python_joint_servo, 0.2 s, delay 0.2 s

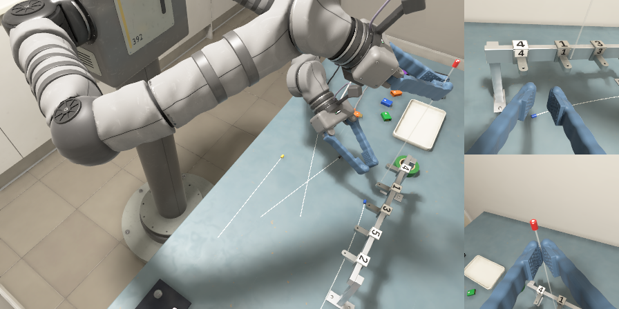R joints 95 29 -73 85 77 -60 -131, 762 -30 406, 78 46 -42, 51 -86 0, 0. L joints 61 27 -72 97 30 -63 -103, 721 20 120, 85 -30 -44, -34 -94 0, 16. Camera 718 -556 750, -34 53 -78, 84 55 0
right.servo_j([1.650, 0.508, -1.279, 1.491, 1.350, -1.043, -2.290])
right.gripper.move(0.000)
left.servo_j([1.057, 0.476, -1.260, 1.693, 0.524, -1.097, -1.796])
left.gripper.move(0.016)

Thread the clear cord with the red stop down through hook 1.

right.servo_j([1.640, 0.511, -1.282, 1.498, 1.338, -1.036, -2.286])
